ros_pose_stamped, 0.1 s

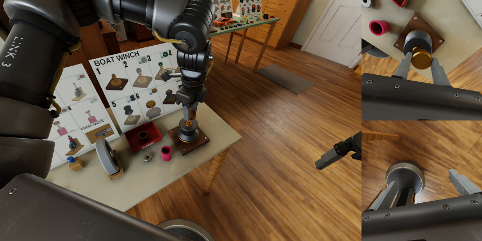R 392 -324 939, 0 0 -100, 0 -100 0, 110. L 486 105 920, 1 0 -100, 97 -24 1, 41. Base. Head 18 48. Camera 125 24 1288, 64 21 -74, 31 -95 0
right_pose: {position: {x: 0.3916, y: -0.3244, z: 0.9394}, orientation: {x: -1.000, y: 0.000, z: 0.001, w: 0.000}}
right_gripper: {position: 0.1100}
left_pose: {position: {x: 0.4860, y: 0.1046, z: 0.9204}, orientation: {x: 0.788, y: 0.616, z: 0.003, w: 0.003}}
left_gripper: {position: 0.0412}
base: {forward: 0.0000, left: 0.0000, turn_left: 0.000}
head: {pan: 0.314, tilt: 0.838}

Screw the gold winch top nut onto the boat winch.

right_pose: {position: {x: 0.3918, y: -0.3244, z: 0.9392}, orientation: {x: -1.000, y: 0.000, z: 0.000, w: 0.000}}
left_pose: {position: {x: 0.4755, y: 0.1052, z: 0.9082}, orientation: {x: 0.788, y: 0.616, z: 0.000, w: 0.000}}
left_gripper: {position: 0.0313}
head: {pan: 0.312, tilt: 0.838}
